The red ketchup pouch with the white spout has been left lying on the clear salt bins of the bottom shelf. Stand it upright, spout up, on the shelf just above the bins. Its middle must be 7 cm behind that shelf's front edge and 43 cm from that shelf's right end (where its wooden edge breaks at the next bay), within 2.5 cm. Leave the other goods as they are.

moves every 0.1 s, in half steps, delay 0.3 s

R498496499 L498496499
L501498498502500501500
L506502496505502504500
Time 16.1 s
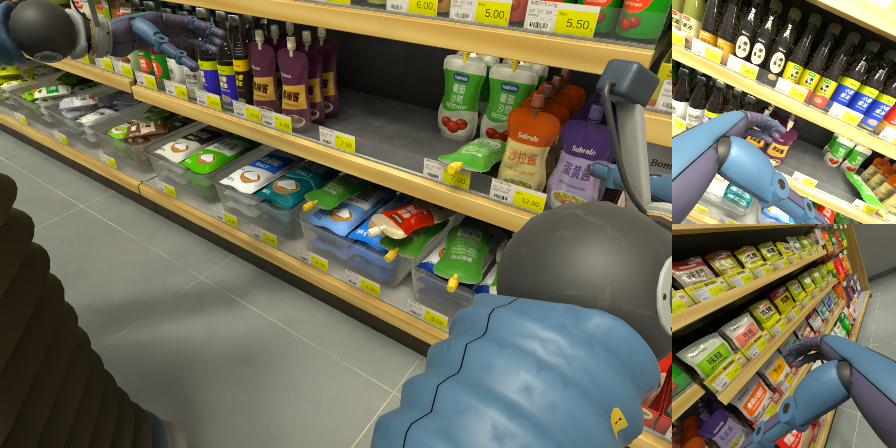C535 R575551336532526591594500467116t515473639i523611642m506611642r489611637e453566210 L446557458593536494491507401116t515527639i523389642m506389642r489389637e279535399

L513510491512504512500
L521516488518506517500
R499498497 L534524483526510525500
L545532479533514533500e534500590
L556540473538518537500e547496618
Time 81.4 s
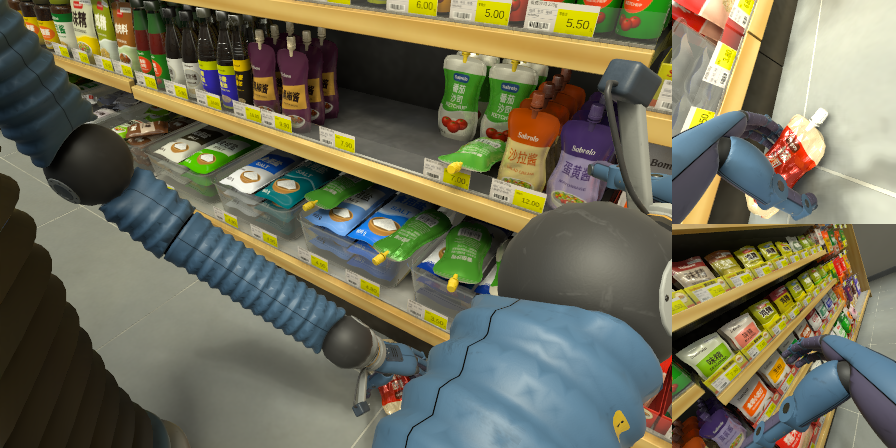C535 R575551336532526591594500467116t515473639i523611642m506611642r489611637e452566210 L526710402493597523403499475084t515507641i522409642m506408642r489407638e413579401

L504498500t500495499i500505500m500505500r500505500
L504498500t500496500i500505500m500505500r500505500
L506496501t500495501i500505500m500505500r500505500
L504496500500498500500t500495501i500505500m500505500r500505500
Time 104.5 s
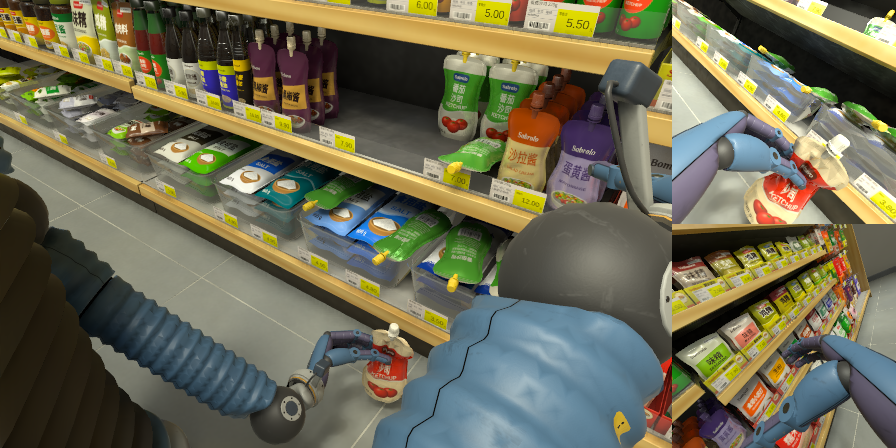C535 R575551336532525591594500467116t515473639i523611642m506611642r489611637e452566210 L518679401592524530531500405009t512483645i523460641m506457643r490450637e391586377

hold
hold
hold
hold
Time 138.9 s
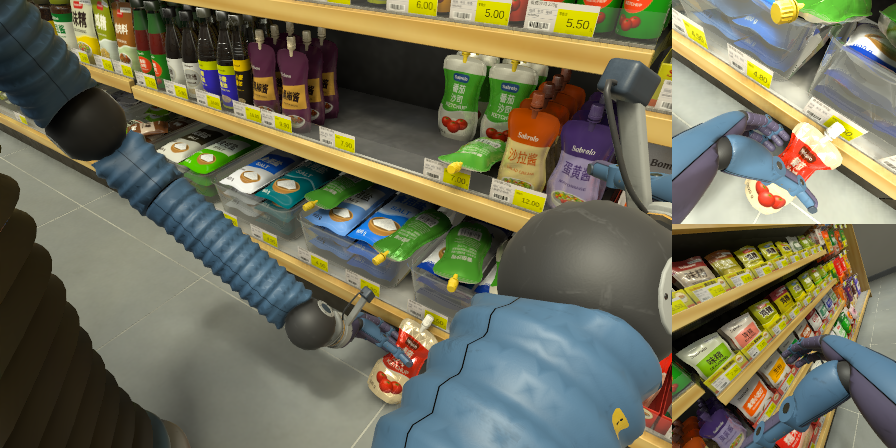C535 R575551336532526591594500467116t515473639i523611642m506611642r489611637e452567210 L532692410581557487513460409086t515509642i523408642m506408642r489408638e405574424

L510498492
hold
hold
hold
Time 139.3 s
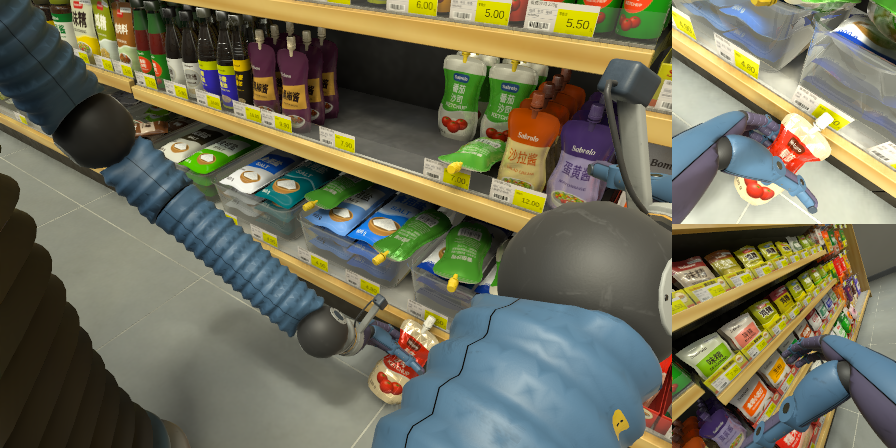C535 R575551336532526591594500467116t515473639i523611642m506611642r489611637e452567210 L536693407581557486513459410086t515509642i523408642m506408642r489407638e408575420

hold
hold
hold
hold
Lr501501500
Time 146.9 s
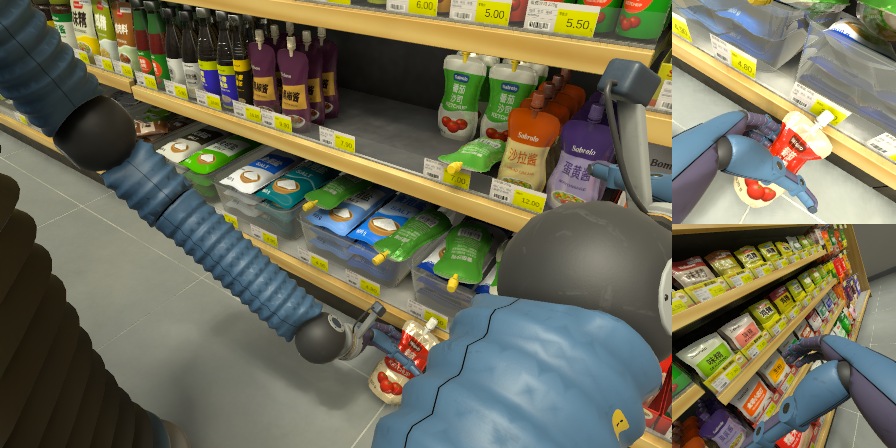C535 R575551336532526591594500467116t515473639i523611642m506611642r489611637e452567210 L535694406581557486507467406086t515509642i523408642m506408642r490408638e409575419

L509498491
L506500492
hold
hold
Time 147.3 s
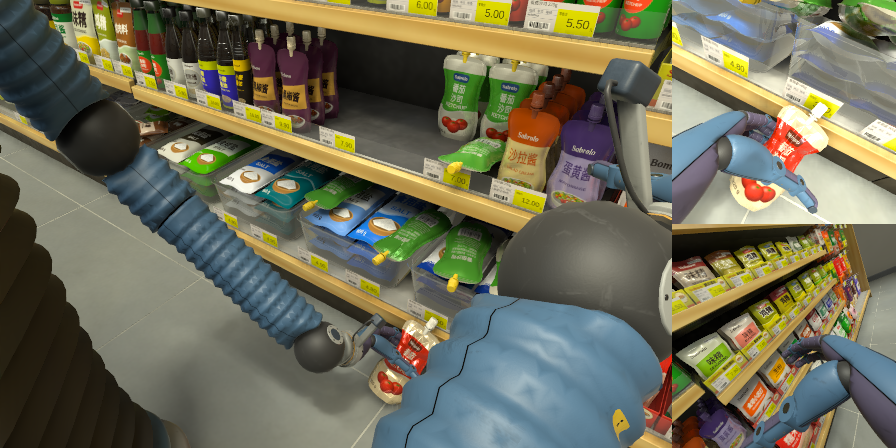C535 R575551336532526591594500467116t515473639i523611642m506611642r489611637e452567210 L537695404581557486503472404086t515509642i523408642m506408642r490407638e412576416

hold
hold
hold
hold
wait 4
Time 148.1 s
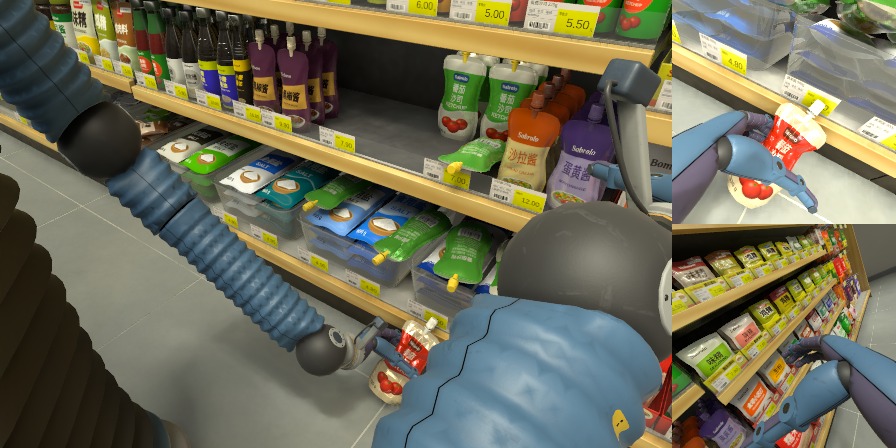C535 R575551336532526591594500467116t515473639i523611642m506611642r489611637e452567210 L537696404581557486503472404086t515509642i523408642m506408642r490407638e412576415

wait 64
L499496502t500499500i500502500m500502500r500502500
L500494504t500496500i500505500m500505500r500505500
L500494504497498501500i500505500
L500494504496496500500t500496500i500505500m500505500r500505500
L500494504496496500500t500495501i500505500m500505500r500505500
L500494504495496502500t500495501i500505500m500505500r500505500
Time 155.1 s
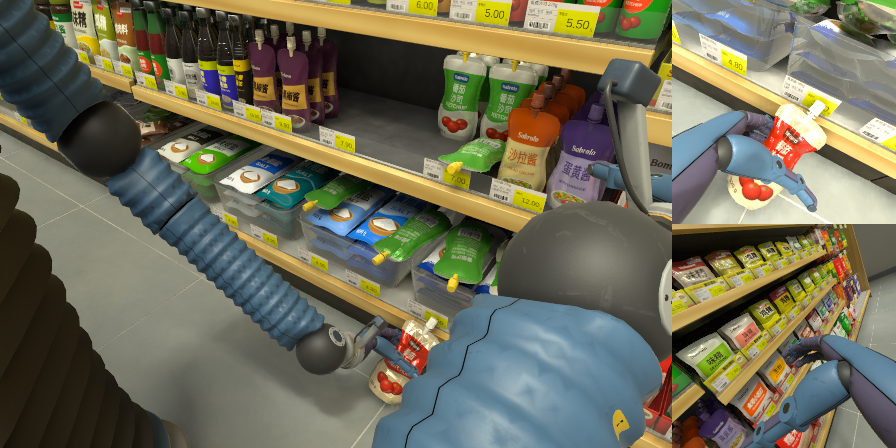C535 R575551336532526591594500467116t515473639i523611642m506611642r489611637e452567210 L537695405581557486504471404079t515506642i523412642m506412642r490411638e412576415

L500494504493496501500t500495501i500505500m500505500r500505500
L500494504493496501500t500495501i500505500m500505500r500505500
L500494504493496501500t500495501i500505500m500505500r500505500
L500494504493496501500t500496500i500505500m500505500r500505500
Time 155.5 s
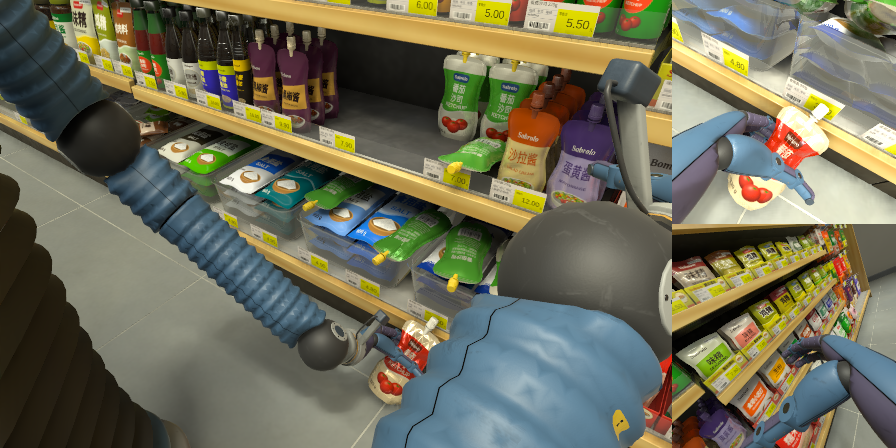C535 R575551336532526591594500467116t515473639i523611642m506611642r489611637e452567210 L537695406581557486507467406067t515500643i523418642m506418642r490416638e411576416

L500494504496496500500t500496500i500505500m500505500r500505500e507496503
L500494504496496500500t500496500i500505500m500505500r500506500
Lt500495501i500505500m500505500r500506499
L498496504497498501500t500495500i500505500m500505500r500506499
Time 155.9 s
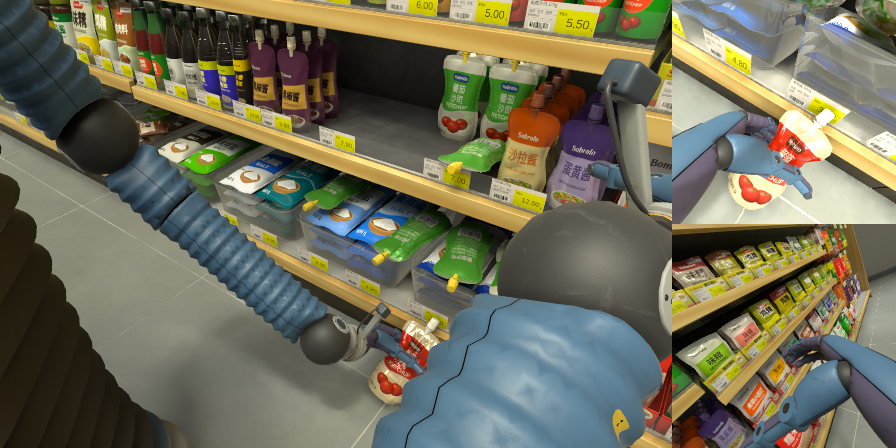C535 R575551336532526591594500467116t515473639i523611642m506611642r489611637e452567210 L537695407581557486511463408053t515493644i523425642m506424642r490422638e411575418

L498496504t500495500i500505500m500505500r500506499
L498496504t500496500i500505500m500505500r500505500
L497496503t499495500i500505500m500505500r500505500
L498496504t499495500i500506500m500506500r500505500
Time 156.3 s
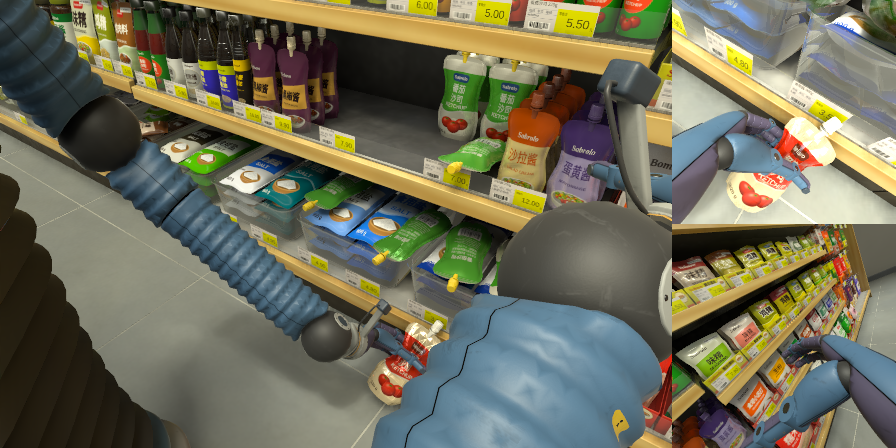C535 R575551336532526591594500467116t515473639i523611642m506611642r489611637e452567210 L537694408581557486512461409042t515487644i523431642m506429642r489428637e411575418

L498496504t500495500i500506500m500506500r500506500
L498496504t500495500i500506499m500506499r500506499
L498496504t500495500i500506499m500506499r500507499
L498496504t500499500i500506499m500506499r500507499
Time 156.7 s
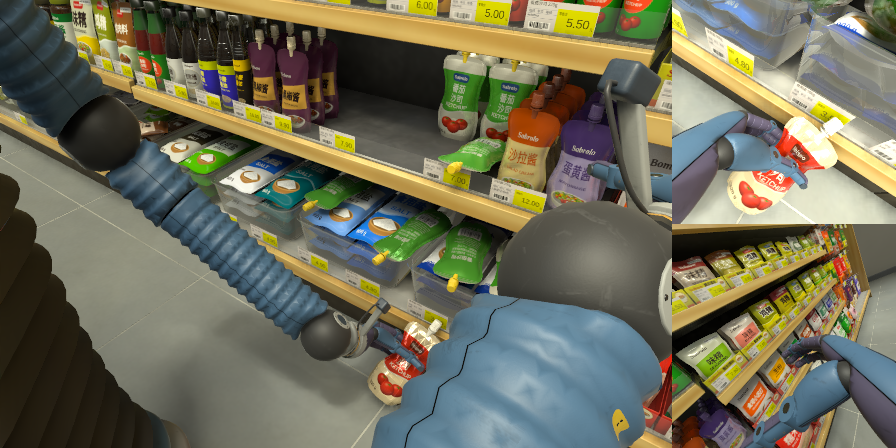C535 R575551336532526591594500467116t515473639i523611642m506611642r489611637e452567210 L537695408581557486512461409031t515482644i523437643m506435643r489432638e411575419

L498496504i500506500m500506500r500507499
L498496504i500506500m500506500r500507499
L498496504t501500500i499506499m500506499r500507499
L498496504i499507499m500507499r500507499
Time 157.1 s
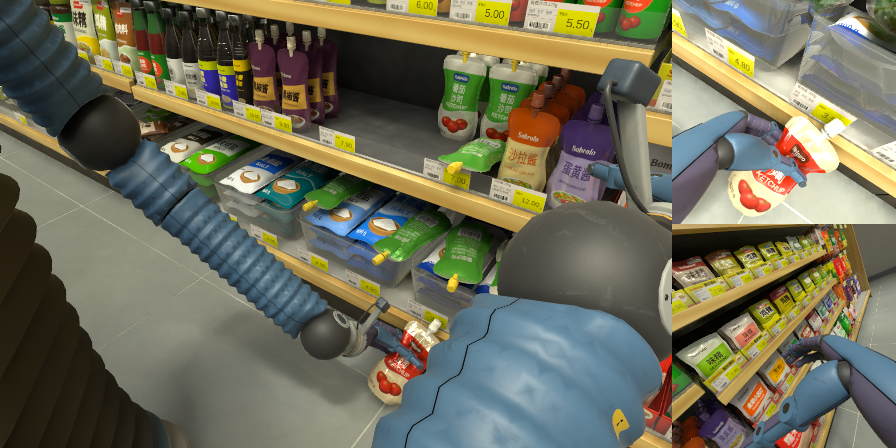C535 R575551336532526591594500467116t515473639i523611642m506611642r489611637e452567210 L537695409581557486512461409027t514483644i524442643m506440643r489437638e411575419

L498496504t500499500i499507499m500507499r501508499
L498496504t500499500i500507499m500507499r501508499
L498496504t500499500i500507499m500507499r500508498
L498496504t500499500i500508499m500508499r500504498
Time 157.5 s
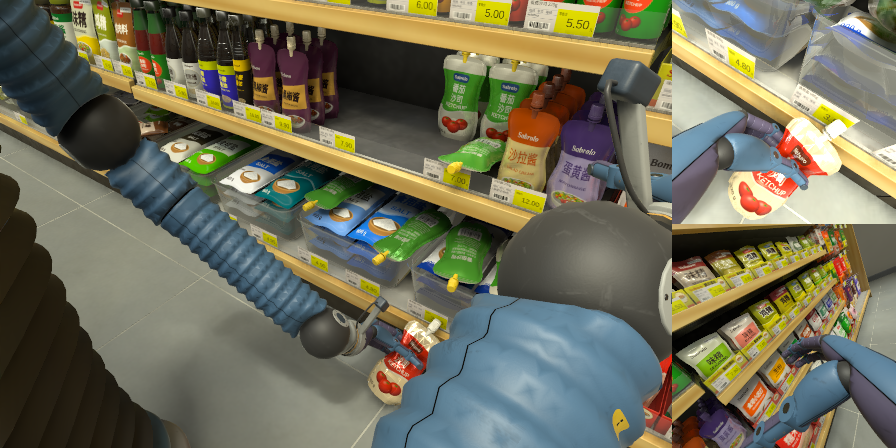C535 R575551336532526591594500467116t515473639i523611642m506611642r489611637e452567210 L537695410581557486512461409025t515485644i523446643m506445643r489441639e411575419

L498496504t500499500i499508499m500508499
Lt500499500i499509499m500503498
L498496504t501495501i498505498m499504498r500503498
L498496504t501488502i497507496m499506497r500504498
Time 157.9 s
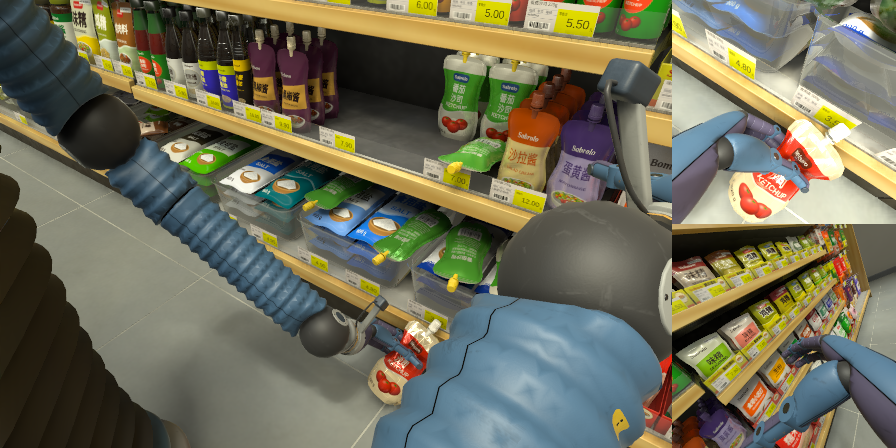C535 R575551336532526591594500467116t515473639i523611642m506611642r489611637e452567210 L536695410581557486512461409023t514489644i524451644m507450644r489444639e411575419

L497496503t501480501i497510494m499508496
L497496503t501479501i497511494r501504498
L498496504
L498496504t502483501i497510496m500508497
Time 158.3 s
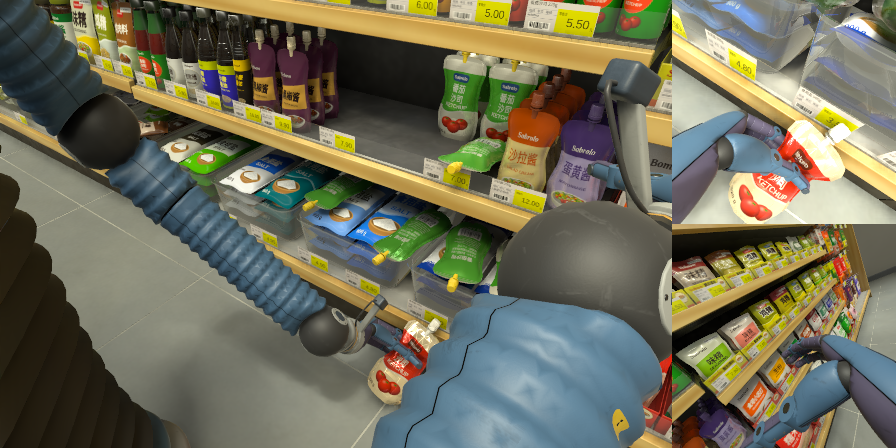C535 R575551336532526591594500467116t515473639i523611642m506611642r489611637e452567210 L536695411581557486512461409019t514487645i523454642m506451643r489445638e410575420

Lr500504498
L499496502
L499496502t501484500
Li498510495
